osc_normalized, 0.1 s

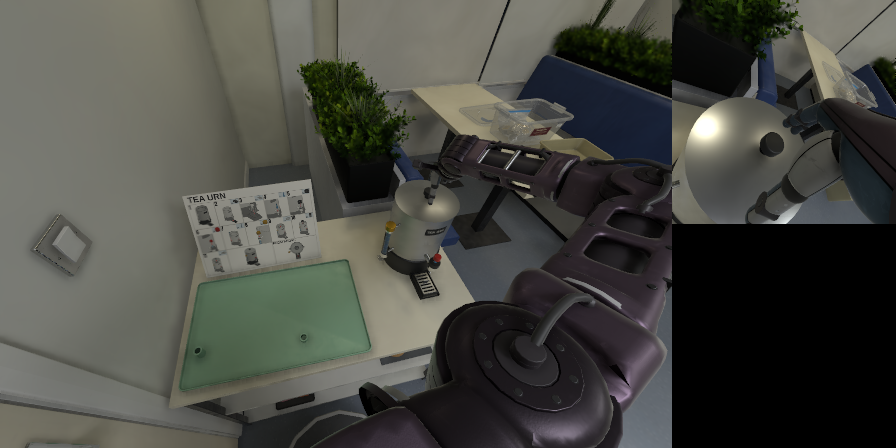R 385 -591 355, 4 0 -100, 57 -82 3, 81, tips 12 -11 103, 20 89 104, 6 90 105, -9 34 55, -18 33 50. Base. Head -37 48. Camera 113 -52 810, 54 -41 -74, -60 -80 0

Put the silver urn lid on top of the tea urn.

[-0.055, 0.089, 0.008, 0.000, 0.000, 0.000, -1.00, 0.000, 0.000, 0.000, 0.000, 0.000, 0.000, 0.000, 0.000, 0.000, 0.000, 0.000, 0.000, 0.000, 0.000, 0.000, 0.000, 0.000, 0.000, 0.000, 0.000]
